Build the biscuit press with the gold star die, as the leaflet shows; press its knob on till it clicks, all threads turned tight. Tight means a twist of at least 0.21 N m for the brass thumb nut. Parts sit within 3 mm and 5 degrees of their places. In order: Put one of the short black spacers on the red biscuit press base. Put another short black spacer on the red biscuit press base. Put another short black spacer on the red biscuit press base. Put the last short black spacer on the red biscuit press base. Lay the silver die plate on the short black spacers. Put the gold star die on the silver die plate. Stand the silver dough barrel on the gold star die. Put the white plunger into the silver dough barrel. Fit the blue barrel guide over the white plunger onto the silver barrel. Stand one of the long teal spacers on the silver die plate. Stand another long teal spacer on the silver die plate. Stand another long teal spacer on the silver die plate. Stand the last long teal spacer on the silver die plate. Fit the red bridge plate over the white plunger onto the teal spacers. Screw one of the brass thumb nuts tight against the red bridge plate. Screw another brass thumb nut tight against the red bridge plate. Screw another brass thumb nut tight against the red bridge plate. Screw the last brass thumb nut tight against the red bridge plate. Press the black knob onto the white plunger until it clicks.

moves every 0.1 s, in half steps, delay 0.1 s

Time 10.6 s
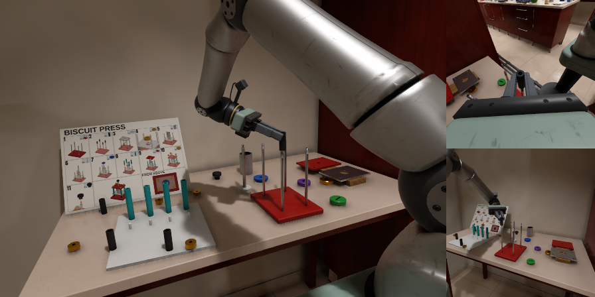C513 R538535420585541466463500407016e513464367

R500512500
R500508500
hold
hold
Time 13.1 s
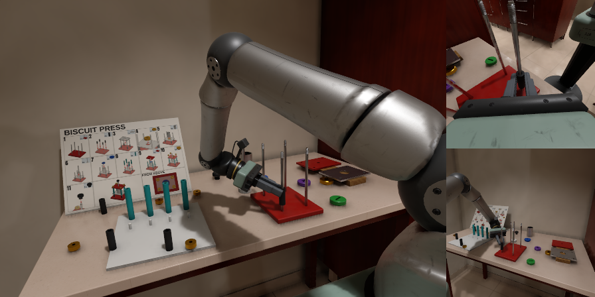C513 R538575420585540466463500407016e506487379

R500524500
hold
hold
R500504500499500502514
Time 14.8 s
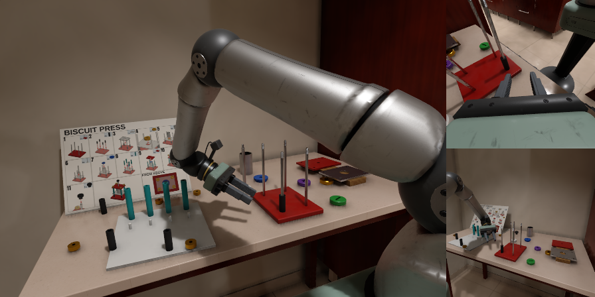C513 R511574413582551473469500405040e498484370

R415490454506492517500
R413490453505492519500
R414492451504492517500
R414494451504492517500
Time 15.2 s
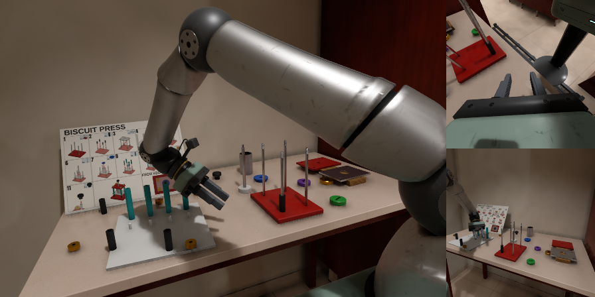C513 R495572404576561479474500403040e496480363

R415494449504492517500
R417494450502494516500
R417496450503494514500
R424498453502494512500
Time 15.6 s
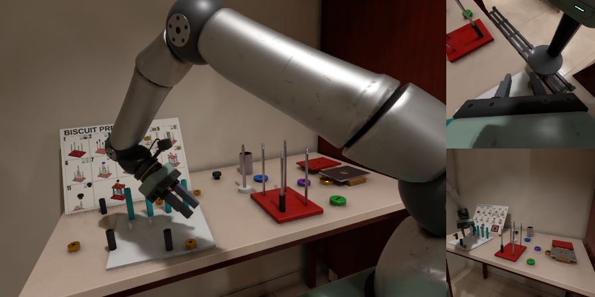C513 R476571393570570485479500402040e493477356

R442500462501496509500
R462506476
R483518489
R495528496
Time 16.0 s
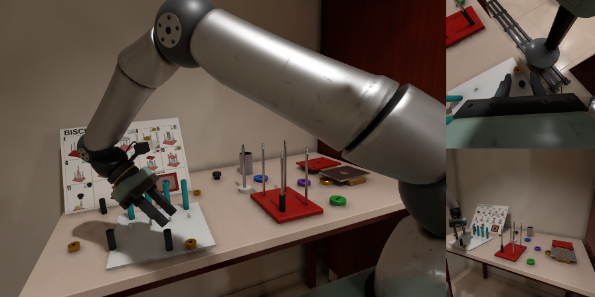C513 R464572385566574488482500402040e489479351

R500520500
hold
hold
hold
hold
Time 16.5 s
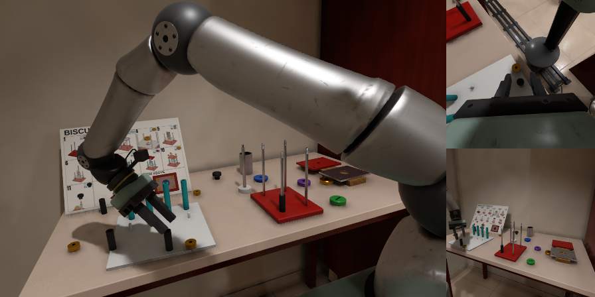C513 R464575385566574488482500402040e488480352

R499516502e493508495
R501534503
R499538502
R501532503
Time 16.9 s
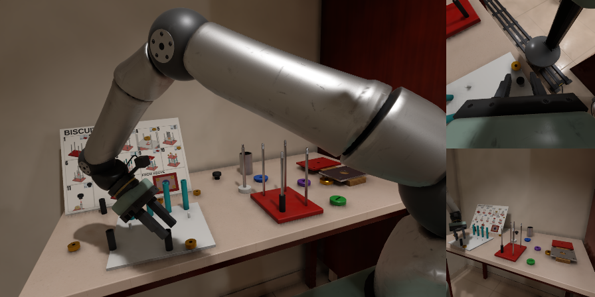C513 R464580385566574488482500402040e486482352

R499518502
hold
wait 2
R500500500500500500460
hold
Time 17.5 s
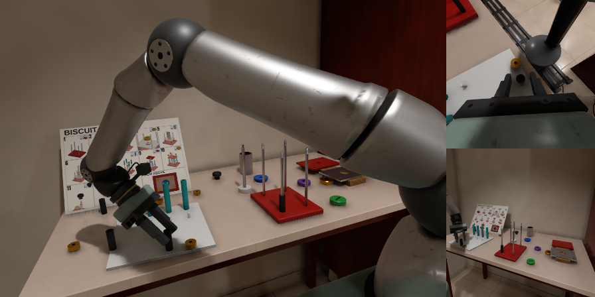C513 R464583386566574488482500402040e485485353

hold
hold
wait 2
R502484501
R505468504
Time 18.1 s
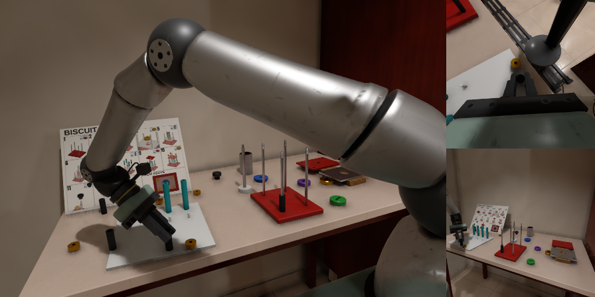C513 R464583386566574488482500402017e485485353

R521462519
R536460534
R550454548
R560448556
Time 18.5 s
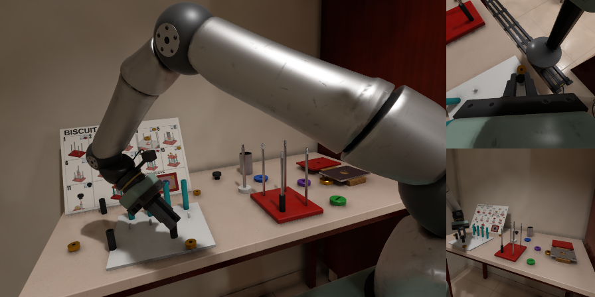C513 R468575390566574488482500402017e489479353

R566448561
R568448563
R566450562500502500500
R566450561
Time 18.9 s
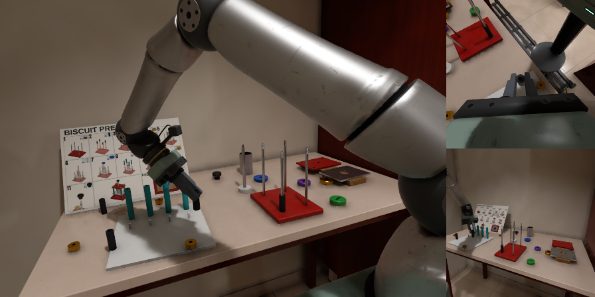C513 R484562405566574487482500402017e500469358

R566450561
R566450561
R566452562
R566452562
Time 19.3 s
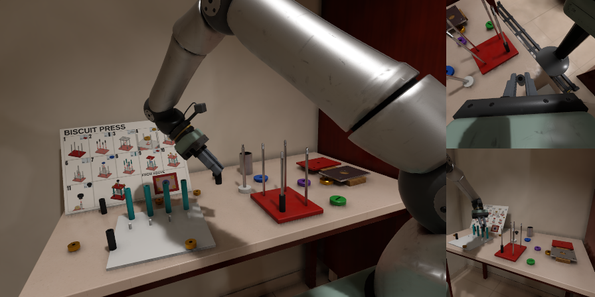C513 R497553416566574487481500402017e507465361

R566452562501502498500
R566452562
R568452563
R568452561
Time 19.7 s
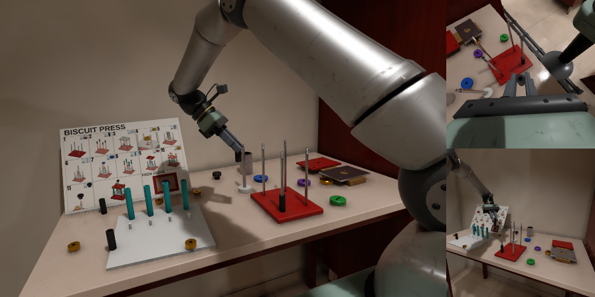C513 R514541432566574486480500402017e516463367

R566456561
R561462558500500500500
R547474544
R530488527
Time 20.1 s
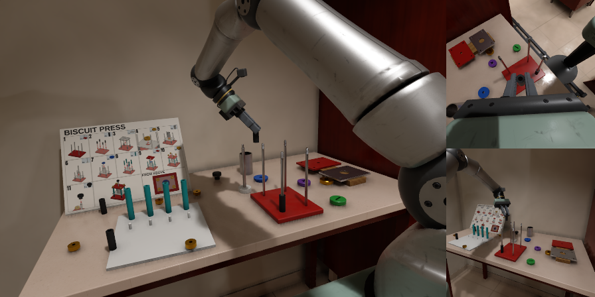C513 R526532444566574486480500402017e521463372

R515508512
R505524504
R500520500
hold
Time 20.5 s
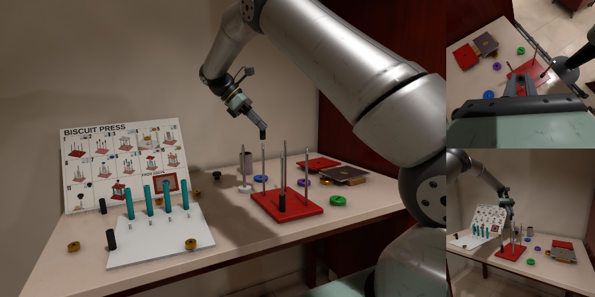C513 R531534447566574486480500402017e522465374

hold
hold
hold
R500506500e493504497
R500512500
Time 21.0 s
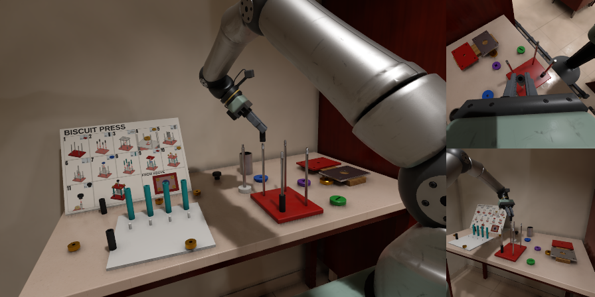C513 R530534447566574486480500402017e522465374

R498514499
R500510500
R500506500
hold
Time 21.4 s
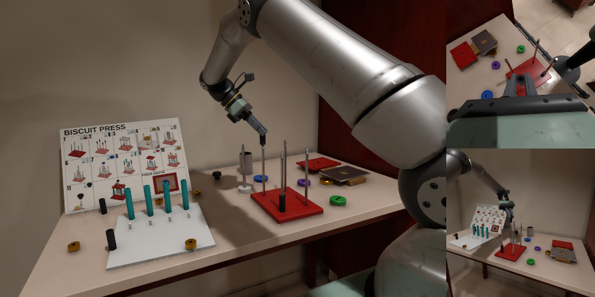C513 R530537447566574486480500402017e521466374

hold
R497506501500500496500
R496514500498500493500
R496520500498500493500
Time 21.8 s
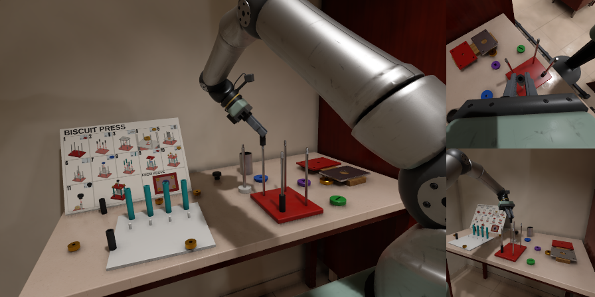C513 R530537447567573486480500402017e521467375

R498520499
R498512499
hold
hold
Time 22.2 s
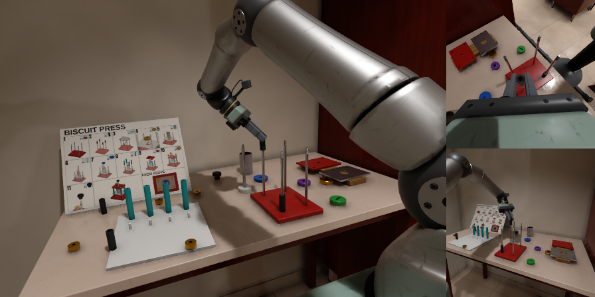C513 R530541448569571486480500402017e519469376

R500514500502500507500
R503530499503500510500
R501550498502500507500
R500568500
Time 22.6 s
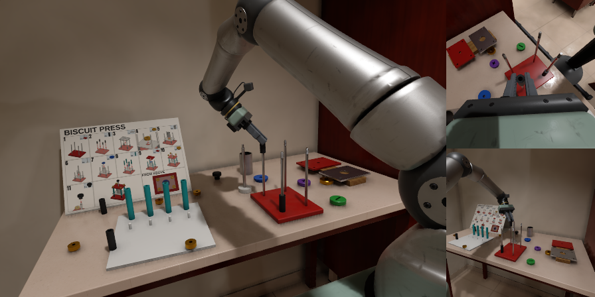C513 R530544447567573487480500402017e520468376

R500582500
R500584500
R500586500
R500584500
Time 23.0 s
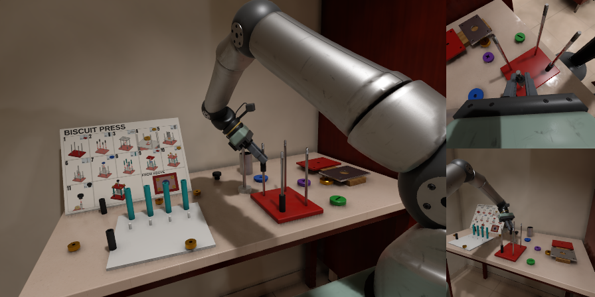C513 R530563447566574487480500402017e517477381

R500574500
R500560500
R500540500
R500524500
